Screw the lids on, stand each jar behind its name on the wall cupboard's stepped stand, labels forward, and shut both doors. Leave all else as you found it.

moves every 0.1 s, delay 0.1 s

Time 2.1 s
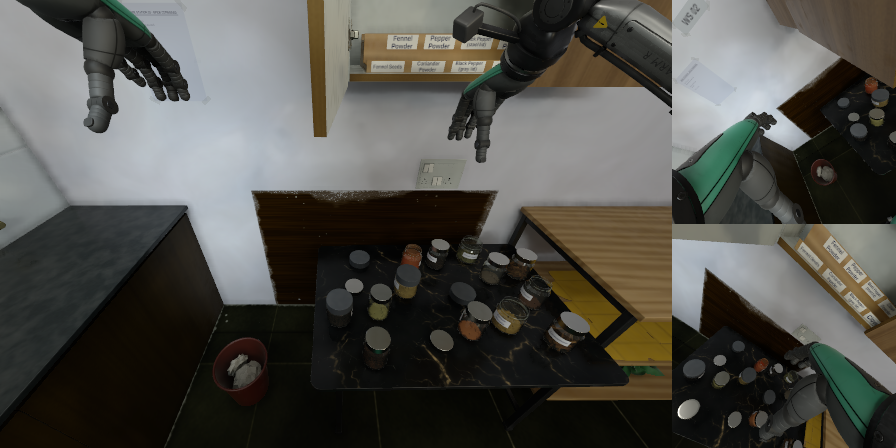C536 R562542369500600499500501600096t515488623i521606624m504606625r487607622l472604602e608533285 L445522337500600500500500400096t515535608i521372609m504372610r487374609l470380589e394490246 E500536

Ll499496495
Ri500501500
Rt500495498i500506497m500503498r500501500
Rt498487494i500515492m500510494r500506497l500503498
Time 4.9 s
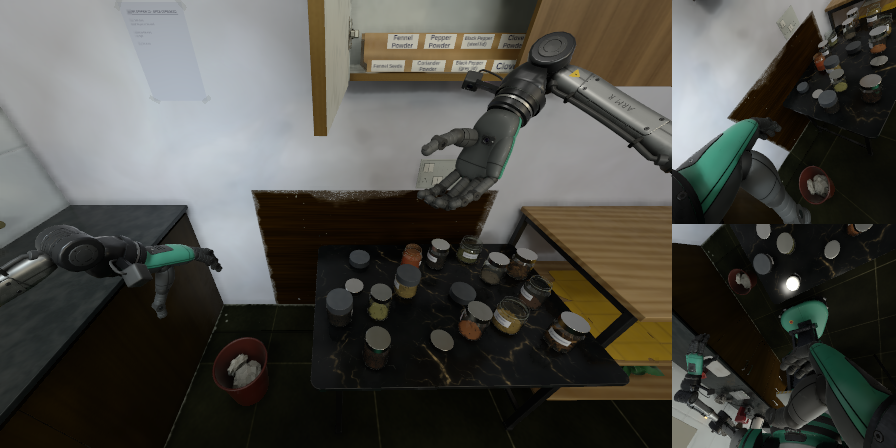C536 R536544341411512457516599495060t515508625i521582626m504583626r487583622l472585610e606540288 L427611343501600501453501412096t516520618i521387619m504386621r487386617l472389597e379566244 E500536

R486498490460510504500t500503500i500501500m500500499 L500505502
R487497491460508503500t500504500i500501500m500500499
R488495493459505502500t500496500i500506500m500503500 L500499500500500500500
R490495496459502501500
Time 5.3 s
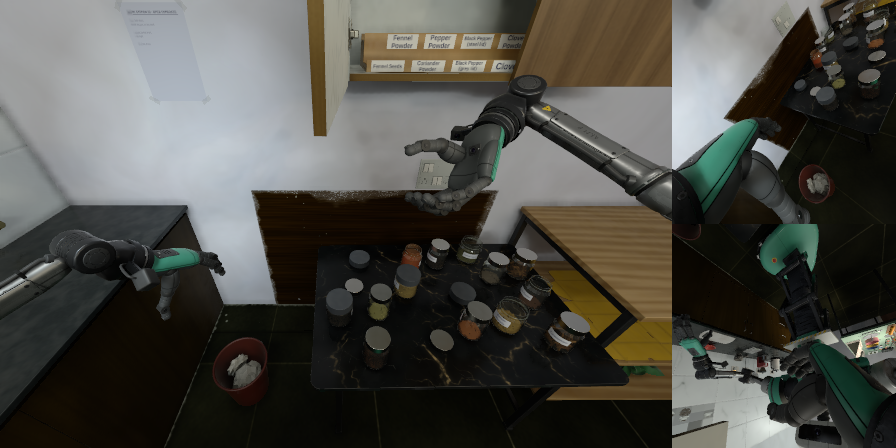C536 R530542338405486471507580440052t515514625i521580625m504581625r487583622l472585609e604545290 L427614344500600500452500412096t515520618i521386619m504386621r487386617l472389597e381569246 E500536

R492495498459500500500i500502500m500501501e491509505
R494495499459498500500t500499500e492509504
R495494500459495500500e489514505
R497494502459493500500
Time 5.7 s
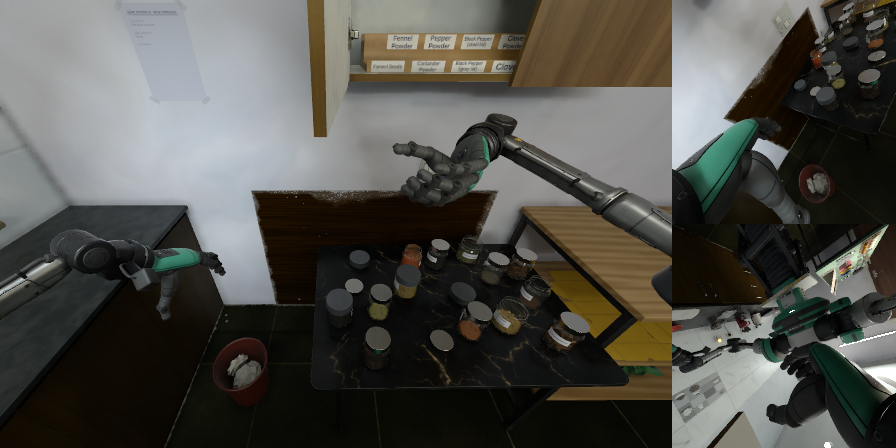C536 R527539338405472483507533406056t515512625i521582625m504582625r487583622l472585609e600549292 L427614344500600500452500412096t515520618i521386619m504386621r487386617l472389597e381569246 E500536

R498494504460490500500
R500495507461488500500
R502496509462485500500
R504497511463482501500
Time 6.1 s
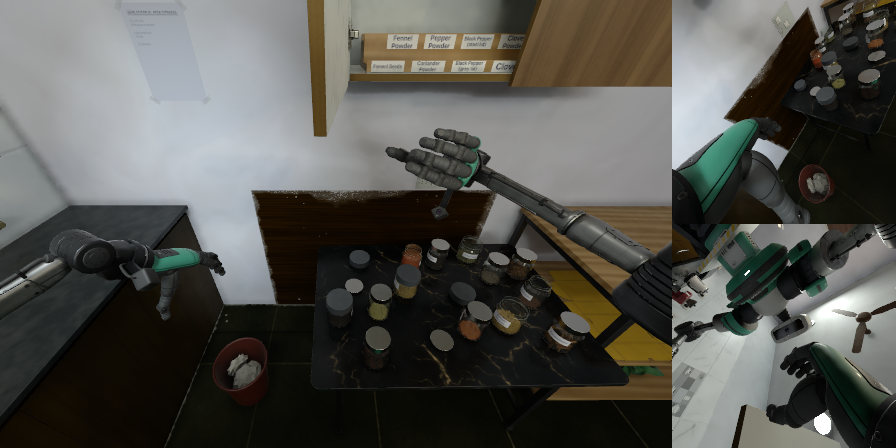C536 R527537340407465487522477405056t515512625i521582625m504582626r487583622l472585609e595555294 L427614344500600500452500412096t515520618i521386619m504386621r487386617l472389597e381569246 E500536

R505498512464480502500
R506500515465478502500
R507501517466477503500
R507503519468475504500
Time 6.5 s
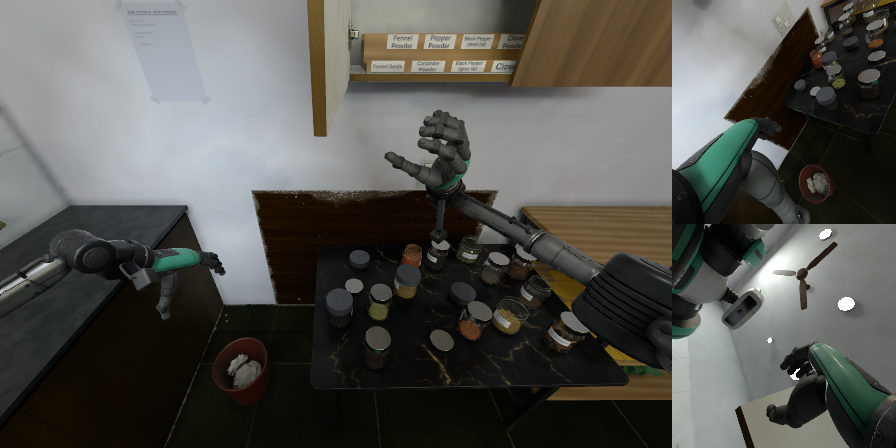C536 R529536346413455480547437439056t515512625i521582625m504582626r487583622l472585609e587562296 L427614344500600500452500412096t515520618i521386619m504386621r487386617l472389597e381569246 E500536

R508504520469473505500
R509505522470471506500
R509506524472470507500
R509508526473469508500
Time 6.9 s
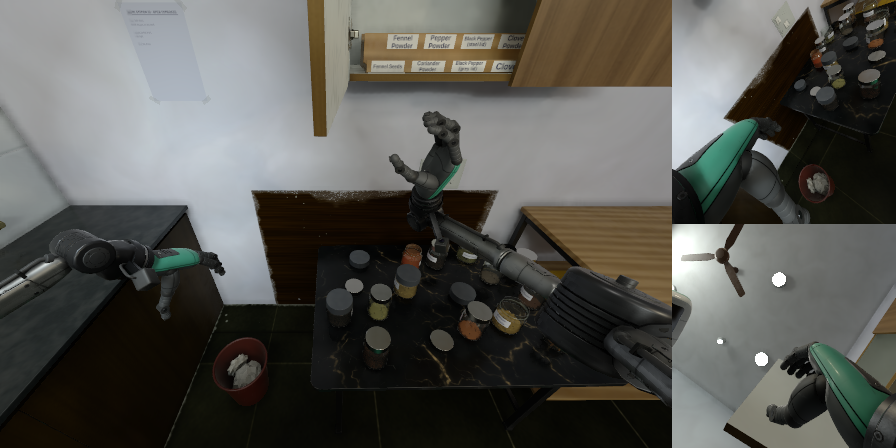C536 R534537354427438471566425493056t515512625i521582625m504582626r487583622l472585609e579568297 L427614344500600500452500412096t515520618i521386619m504386621r487386617l472389597e381569246 E500536

R509509527474469508500e487509499
R510510528476468509500e489507499
R510511530477467510500
R510513532477466511500
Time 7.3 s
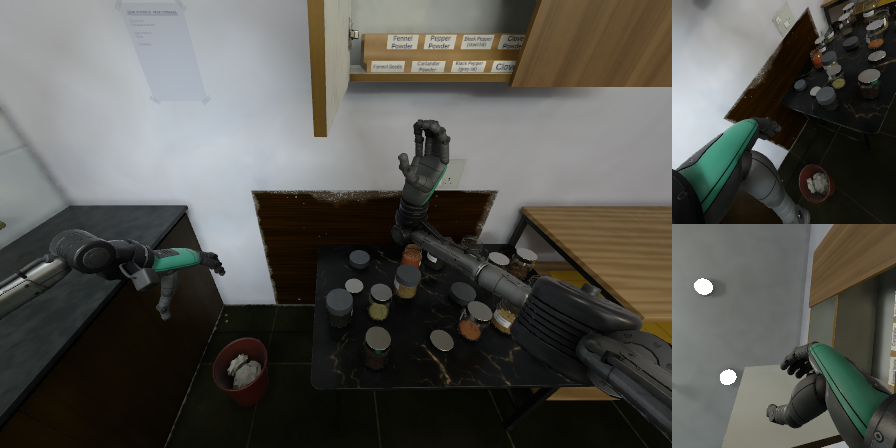C536 R539541365450419468565441548056t515512625i521582625m504582626r487583622l472585609e572572297 L427614344500600500452500412096t515520618i521386619m504386621r487386617l472389597e381569246 E500536

R509513533478466511500
R510513533479466512500
R510513533480466512500
R509512532482468512500
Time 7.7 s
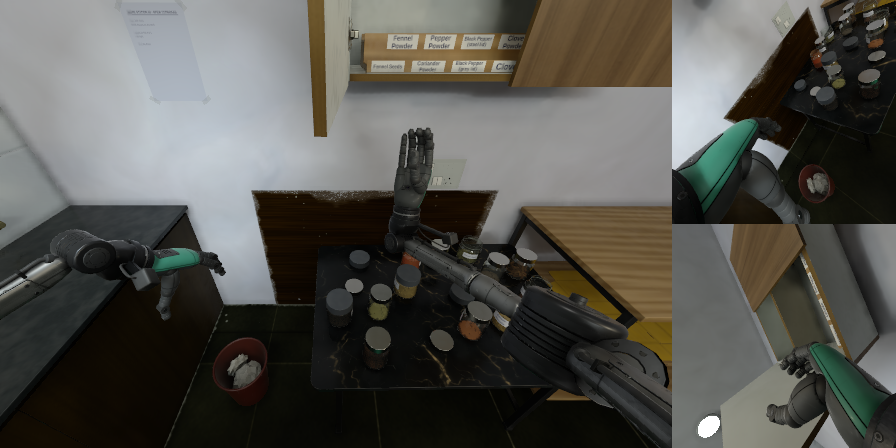C536 R544546379479405477538471588056t515512625i521582625m504582626r487583622l472585609e570575296 L428614344500600500452500412096t515520618i521386619m504386621r487386617l472389597e381569246 E500536

R508510528484472510500
R506507521488479508500
R504505514492486505500
R501502507496493503500
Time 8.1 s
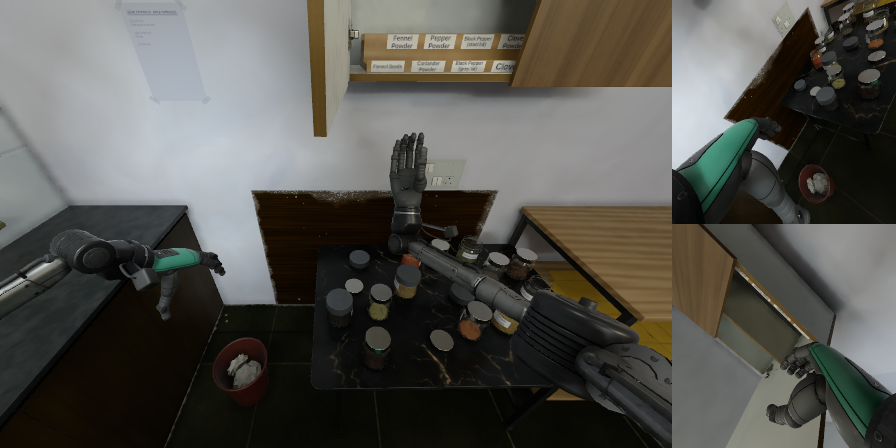C536 R548550390499400493507493600056t515512625i521582625m504582626r487583622l472585609e572576295 L427614344500600500452500412096t515520618i521386619m504386621r487386617l472389597e381569246 E500536

R500500503
hold
R500499500500500499500
hold
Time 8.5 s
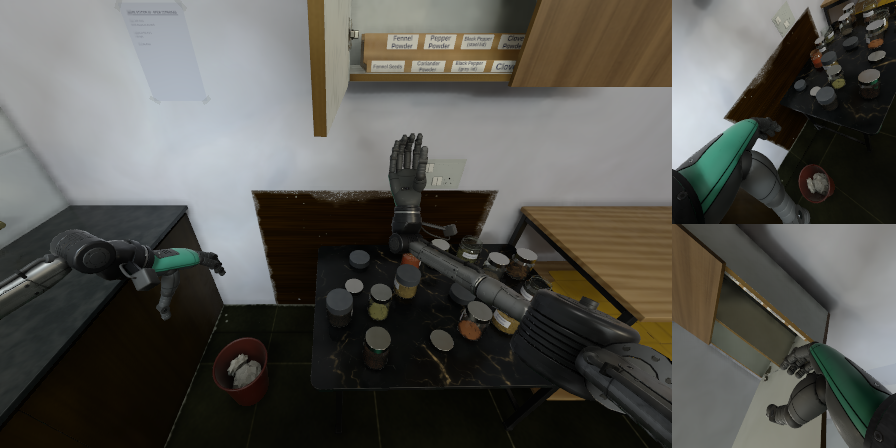C536 R548550392500400495503495600056t515512625i521582625m504582626r487583622l472585609e573576295 L427614344500600500452500412096t515520618i521386619m504386621r487386617l472389597e381569246 E500536

B502496500
B506488500
B511480501
B515472501
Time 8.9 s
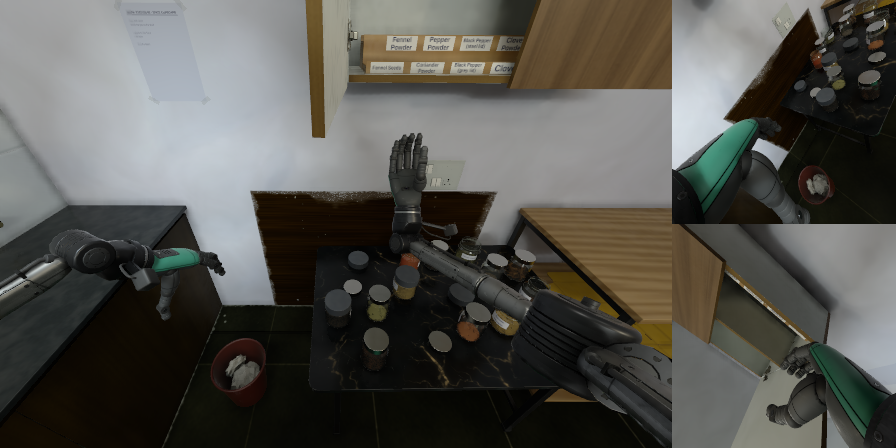C536 R548550392499400495502495600056t515512625i521582625m504582626r487583622l472585609e574576295 L428614344501600500452501412096t515520618i521386619m504386621r487386617l472389597e382569247 E500535

B519465501
B523458501
B526452502
B529447502
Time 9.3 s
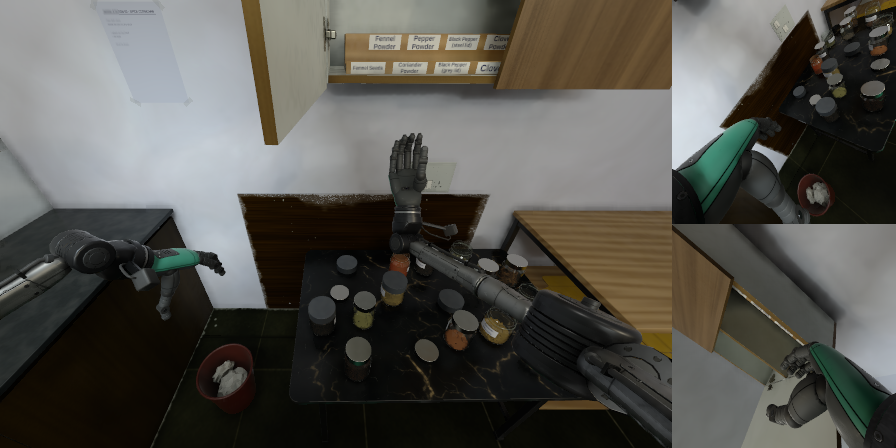C536 R548550392500400495503495600056t515512625i521582625m504582626r487583622l472585609e571576294 L428614344500600500452500412096t515520618i521386619m504386621r487386617l472389597e379569245 E500535

B531443502
B533440502
B534437502
B535435502
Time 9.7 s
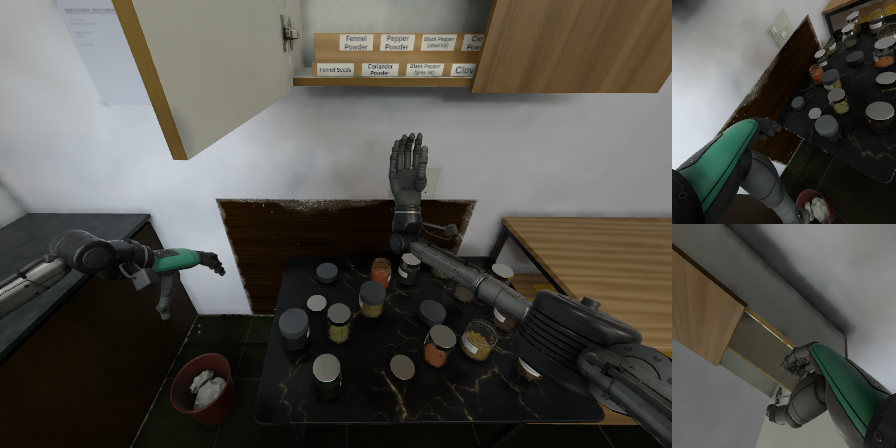C536 R548550392500400495503495600056t515512625i521582625m504582626r487583622l472585609e570576293 L428614344500600500452500412096t515520618i521386619m504386621r487386617l472389597e378569245 E500536

B535435502
B534436502
B533438502
B532441502
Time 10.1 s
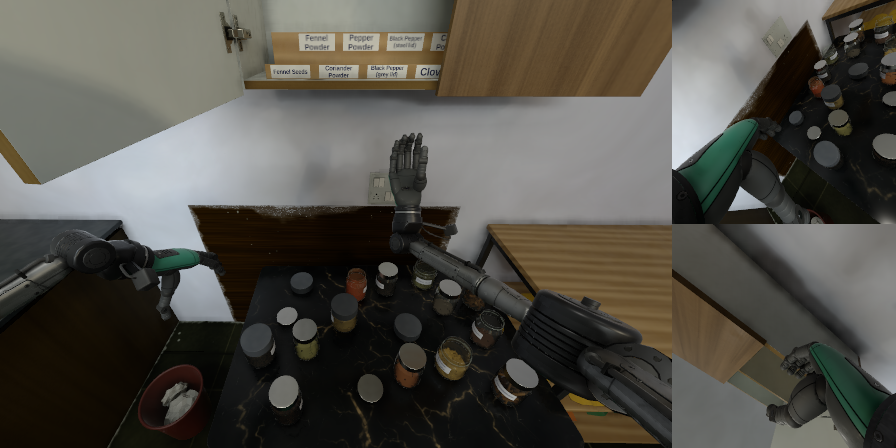C536 R548550392500400495503495600056t515512625i521582625m504582626r487583622l472585609e569576293 L427614344500600500452500412096t515520618i521386619m504386621r487386617l472389597e377569245 E500536

B530445502
B527449502
B524454501
B521461501
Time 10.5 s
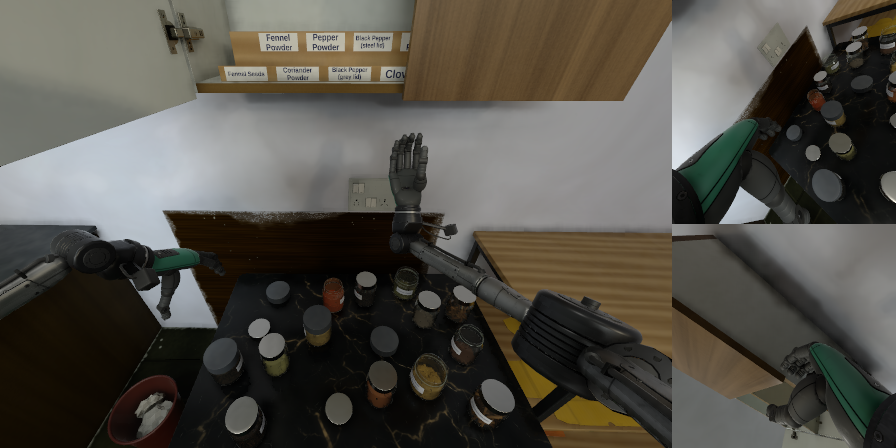C536 R548551392500400495503495600056t515512625i521582625m504582626r487583622l472585609e570576293 L427614344500600500452500412096t515520618i521386619m504386621r487386617l472389597e378569245 E500536

B518468501
B514475501
B509483501
B504492500
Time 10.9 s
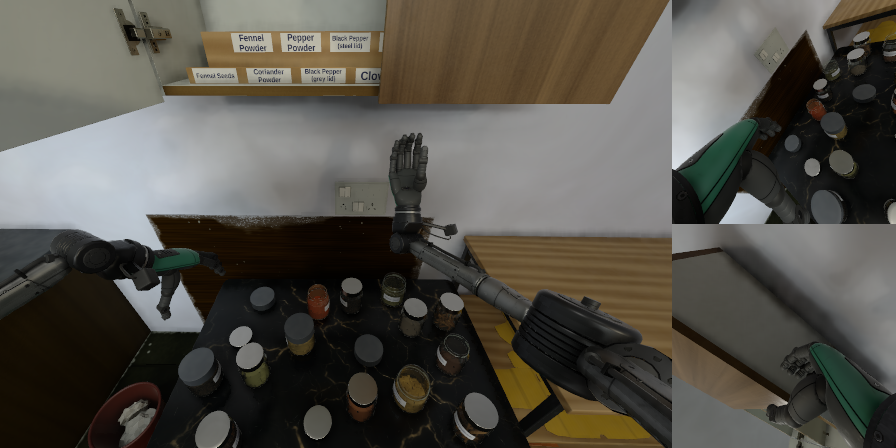C536 R548551392500400495503495600056t515512625i521582625m504582626r487583622l472585609e571576294 L427614344500600500452500412096t515520618i521386619m504386621r487386617l472389597e379569245 E500536

hold
hold
hold
hold
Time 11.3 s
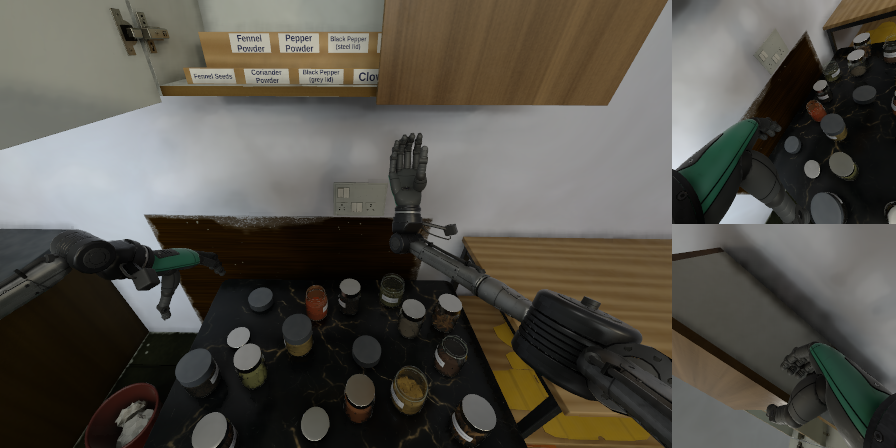C536 R548550392500400495503495600056t515512625i521582625m504582626r487583622l472585609e573576295 L428614344500600500452500412096t515520618i521386619m504386621r487386617l472389597e381569247 E500536

hold
hold
hold
hold
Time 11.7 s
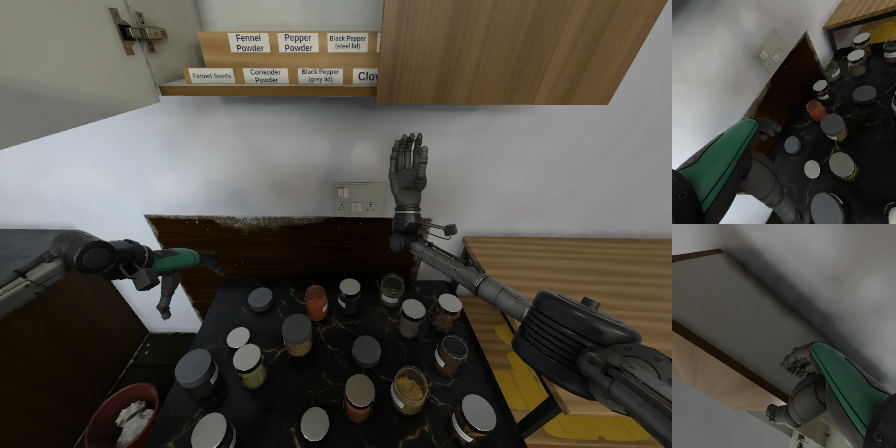C536 R548550392500400495503495600056t515512625i521582625m504582626r487583622l472585609e573576295 L427614344500600500452500412096t515520618i521386619m504386621r487386617l472389597e380569246 E500536

R499498499
R499495502
R499490505
R497482508
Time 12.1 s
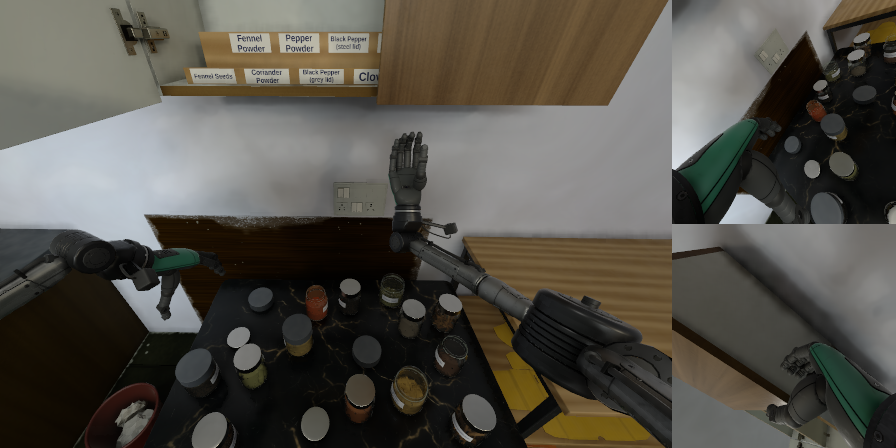C536 R548550392500400495503495600056t515512625i521582625m504582626r487583622l472585609e573576295 L428614344500600500452500412096t515520618i521386619m504386621r487386617l472389597e381569246 E500536

R496476510
R496473510
R497474508
R499480504
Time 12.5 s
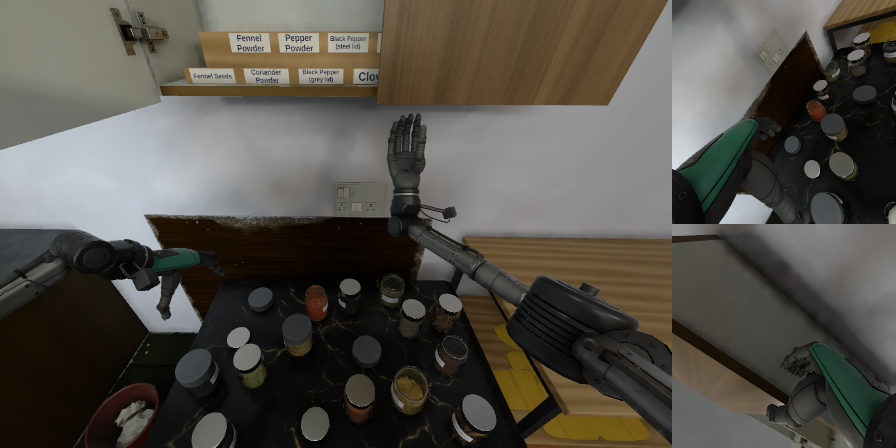C536 R546540396500400495503495600056t515512625i521582625m504582626r487583622l472585609e571572297 L427614344500600500452500412096t515520618i521386619m504386621r487386617l472389597e381569246 E500536

R500488502
R501494501
hold
hold
